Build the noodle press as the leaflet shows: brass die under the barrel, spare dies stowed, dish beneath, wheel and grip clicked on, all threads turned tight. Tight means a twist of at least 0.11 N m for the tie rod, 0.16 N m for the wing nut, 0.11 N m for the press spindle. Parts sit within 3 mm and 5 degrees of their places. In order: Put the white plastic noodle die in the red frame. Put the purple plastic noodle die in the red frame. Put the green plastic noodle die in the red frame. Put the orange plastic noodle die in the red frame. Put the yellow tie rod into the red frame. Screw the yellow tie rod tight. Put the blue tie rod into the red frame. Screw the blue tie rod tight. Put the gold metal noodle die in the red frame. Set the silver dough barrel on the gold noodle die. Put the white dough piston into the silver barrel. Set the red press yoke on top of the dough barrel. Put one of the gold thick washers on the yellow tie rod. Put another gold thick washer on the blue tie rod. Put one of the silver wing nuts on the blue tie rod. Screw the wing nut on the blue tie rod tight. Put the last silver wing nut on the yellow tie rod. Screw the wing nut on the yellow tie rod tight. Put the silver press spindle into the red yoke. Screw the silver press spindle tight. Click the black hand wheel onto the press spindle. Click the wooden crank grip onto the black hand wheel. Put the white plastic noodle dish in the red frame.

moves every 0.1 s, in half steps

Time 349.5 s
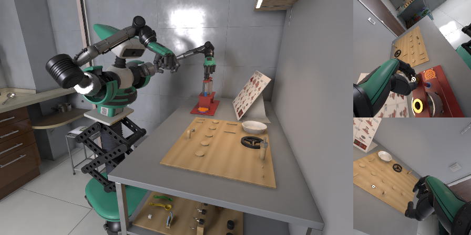C520 R490529465505600498595495470017t517524606i517570608m506543574r490540566l479539559e401521431 L551551593500600500507500600010t515465624i524438625m506442624r491459557l478460552e485529651

L494474500500438500500t500501500i500498500m500498500
L497474500500412500500t500502500i500497500m500498500e456500544
L498480499500396500500t500506500i500494500m500493500r500500501l500500501e454500542
L500490497500390500500t500507500m500493500r500501503l500500502e462502533
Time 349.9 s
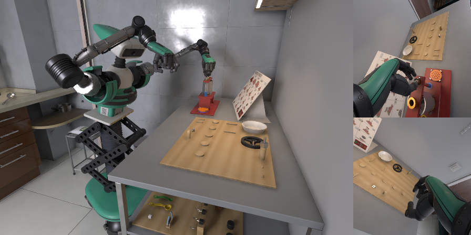C520 R490529465505600498595495470017t517524606i517570608m506543574r490540566l479539559e401521431 L550547593499600501453499588016t515468624i524435625m506438624r491459559l478459553e477529658

L500496497500390497500t500506501m500494501r500502503l500500503e472496521
L501500498500390497500t500504501r500502503l500500503
L501498498500390497500r500500502
L501498498500390500500r499498504l501501503
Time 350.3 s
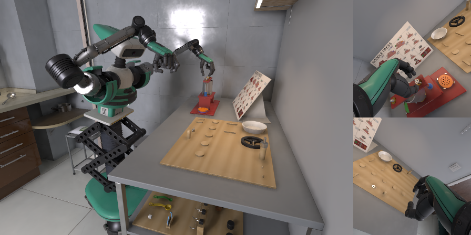C520 R490529465505600498595495470017t517524606i517570608m506543574r490540566l479539559e401521431 L550547593500600500404500529027t515474624i524432625m506432625r491461562l478460557e474527660

L501498498500388500500e526450457
L501500498502388501500r500500502
L501498498503388500500r500500501e536442429
L501500498503390500500
